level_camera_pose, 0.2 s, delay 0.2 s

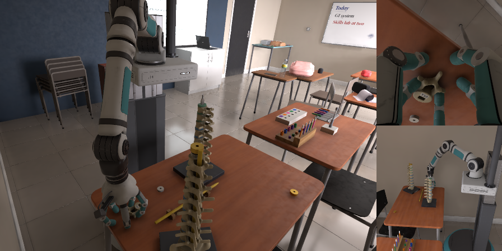R -166 557 490, 5 100 5, -40 -2 92, 60, tips 0 -38 146, 37 -12 146, 22 30 147, -23 32 146, -37 -12 146. Base. Camera 574, 2 44 90, 100 -5 0
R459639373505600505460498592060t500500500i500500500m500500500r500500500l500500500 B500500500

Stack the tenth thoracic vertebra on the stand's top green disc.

R460640374511599509460496592048t500511500i491503501m494492500
